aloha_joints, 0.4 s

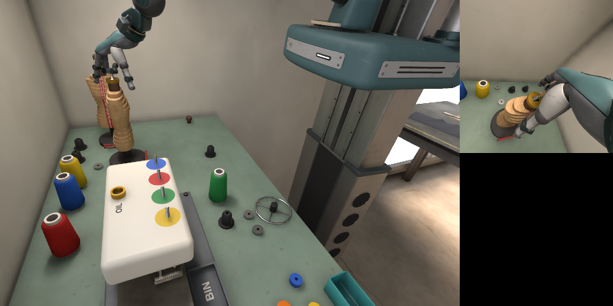R joints 23 42 112 -11 15, 583 -201 266, 7 13 -99, 82 -57 -2, 72, tips 15 -12 123, 16 106 124, 6 44 74. Torso joints 867. Base. Camera 465 510 478, -27 -79 -54, -96 28 7
[0.408, 0.739, 1.958, -0.200, 0.254, 0.75, 0.015, -0.012, 0.123, 0.016, 0.106, 0.124, 0.006, 0.044, 0.074, 0.867, 0.000, 0.000, 0.000]

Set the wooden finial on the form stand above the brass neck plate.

[0.487, 0.730, 2.008, -0.238, 0.167, 0.49, 0.015, 0.004, 0.125, 0.015, 0.087, 0.126, 0.006, 0.044, 0.074, 0.867, 0.000, 0.000, 0.000]
